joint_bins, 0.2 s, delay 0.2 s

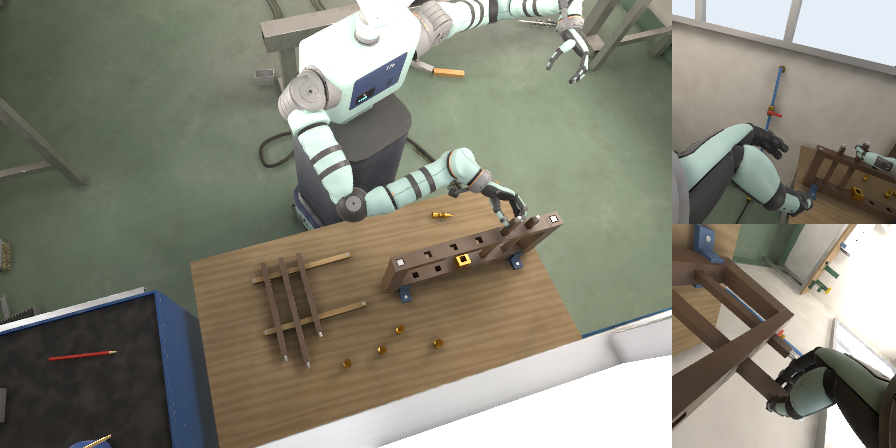R joints 73 26 -57 96 17 -79 10, 632 13 283, 90 -40 -15, 40 92 -2, 11, tips 12 27 106, 18 51 104, 3 51 103. L joints -3 71 46 114 129 -78 74, 409 388 384, 22 -84 -50, -97 -26 0, 56, tips 13 -5 104, 18 -74 106, 4 -74 105. Torso joints 249. Base. Camera 710 -614 1224, -33 26 -91, 60 80 1

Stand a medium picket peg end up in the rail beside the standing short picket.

128 128 128 127 128 129 128 0 128 128 128 128 128 128 128 128 128 128 128 128 128 128 128 128 178 128 128 128 128 128 128 128 128 128 128 128 128 128
